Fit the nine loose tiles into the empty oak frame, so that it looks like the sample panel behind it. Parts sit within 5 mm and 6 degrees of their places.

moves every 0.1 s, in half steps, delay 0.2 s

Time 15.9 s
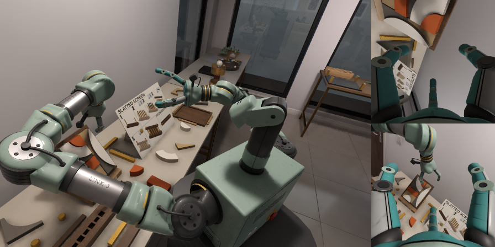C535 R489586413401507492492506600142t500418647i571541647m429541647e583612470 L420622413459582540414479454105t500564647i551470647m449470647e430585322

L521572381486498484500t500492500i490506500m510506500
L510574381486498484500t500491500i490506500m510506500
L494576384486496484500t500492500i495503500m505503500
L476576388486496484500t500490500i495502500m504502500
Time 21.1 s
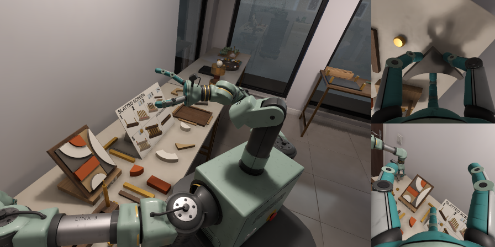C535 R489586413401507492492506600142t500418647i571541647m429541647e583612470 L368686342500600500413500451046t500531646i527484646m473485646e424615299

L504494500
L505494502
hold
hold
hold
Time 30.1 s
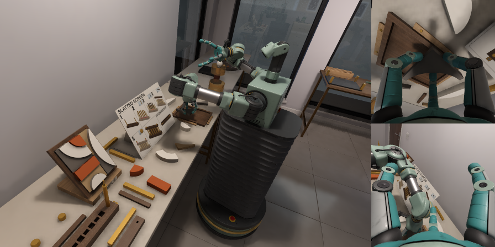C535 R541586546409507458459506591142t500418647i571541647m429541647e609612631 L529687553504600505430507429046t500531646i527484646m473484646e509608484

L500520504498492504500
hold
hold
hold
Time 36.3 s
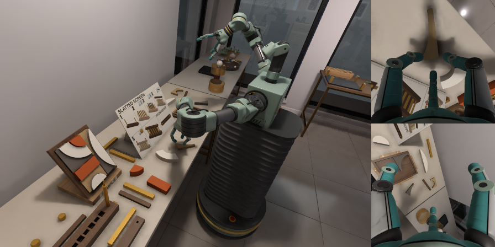C535 R548586578437576514476464590142t500418647i571541647m429541647e628565620 L517690476500600500568500427045t500531646i526484646m473485646e524612408

hold
hold
hold
L502524502
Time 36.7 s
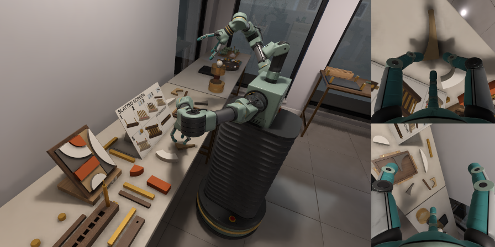C535 R549586578437576514476464590142t500418647i571541647m429541647e628564621 L517690476500600500568500427045t500531646i526484646m473485646e524612408

L502548504
L502560502500498500500
L502552502t500497500i497502500m504502500
L502536500t500496500
L504522500500500502500t500496500i497502500m504502500
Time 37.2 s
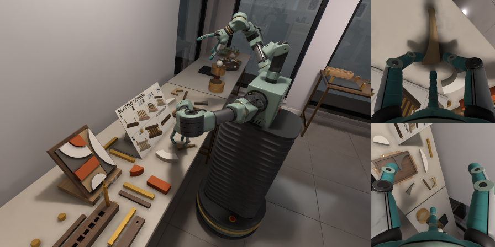C535 R549586578437576514476464590142t500418647i571541647m429541647e628564621 L517696476501600500568500427045t500531646i526484646m473485646e523614410

L504512500t500496500i497502500m504502500
Lt500496500i497502500m504502500
Lt500501500i501500500m504502500
Lt500499499i498501499m502501499
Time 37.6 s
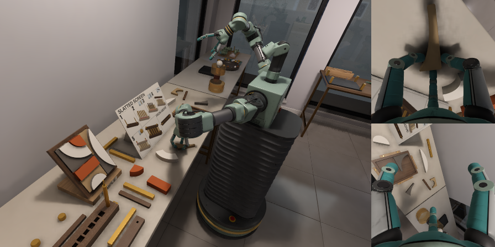C535 R549586578437576514476464590142t500418647i571541647m429541647e628564621 L517701476500600500569500427037t500526646i523486646m477487647e522616411

Lt500495498i494504497m506503497
Lt500494498i492504497
Li493504498
L502496500
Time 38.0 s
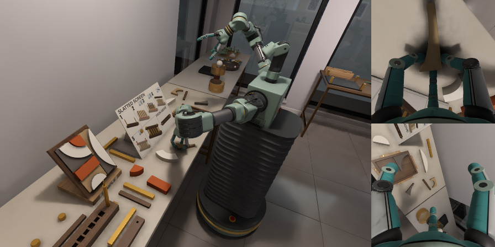C535 R549586578437576514476464590142t500418647i571541647m429541647e628564621 L517702476500600500569500427034t500525646i523487646m480488646e522617411

hold
L502494500
L502484500
L502468502
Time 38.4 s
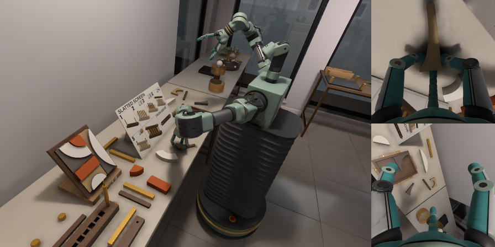C535 R549586578437576514476464590142t500418647i571541647m429541647e628564621 L517702476500600500569500427033t500525646i522487646m480488646e522617411

L502438502
L502416502
L504428500
hold
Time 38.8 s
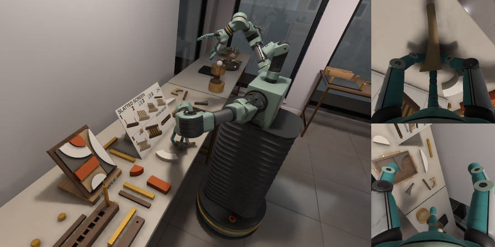C535 R549586578437577514476464590142t500418647i571541647m429541647e628564621 L517696476500600500569500427033t500525646i522487646m480488646e522615410

L504484500
hold
hold
hold
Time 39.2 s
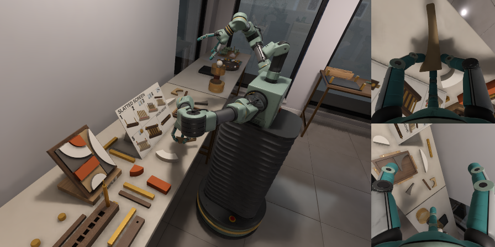C535 R549586578437576514476464590142t500418647i571541647m429541647e628564621 L517689476500600500569500427033t500525646i522487646m480488646e524612408

L504492532500506500500
L505486566500514500500i494505498
L508486604500520500500
L510488626500524498500
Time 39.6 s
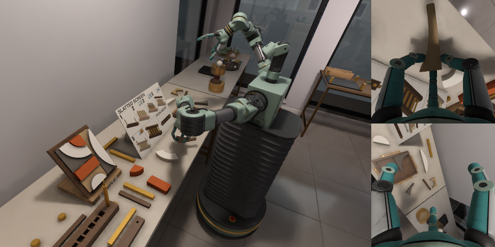C535 R549586578437576514476464590142t500418647i571541647m429541647e628564621 L517688479500600500568500426033t500525646i522487646m480488646e523612409

L510492636500526498500t500496499i495504498m504502499e441468645
L510494638500528500500t500497500m502501500
L510496638502528500500t500497499m503501499
L510496638502528500500m503501499
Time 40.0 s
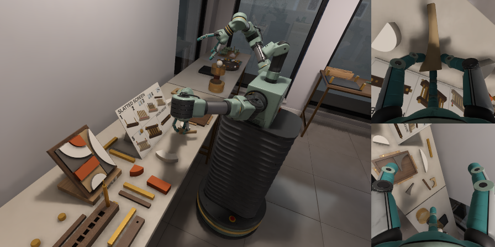C535 R549586579437577514476464590142t500418647i571541647m429541647e629565621 L518687499501600500557499418034t500525646i523487646m480488646e513607429

L510498638502528500500
L511498640502528500500
L511498640502528500500m502501499
L511496640502528500500
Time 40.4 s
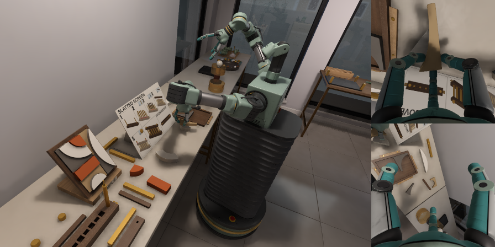C535 R549586578437576514476464590142t500418647i571541647m429541647e629565620 L519687522501600500543499410034t500525646i523487646m479488646e508604454

L510496638500528500500
L510496636500526500500
L510496636502526500500
L510498638502528500500
